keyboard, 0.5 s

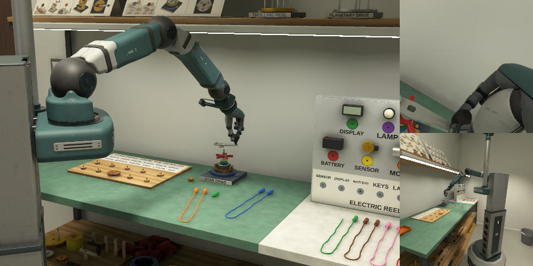R 133 464 1875, 2 100 6, 65 -6 76, 7, tips 15 32 124, 15 65 125, 7 44 63. Base. Camera 1462, 0 23 97, 100 0 0

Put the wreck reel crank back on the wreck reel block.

> d8 f1 w8 x7
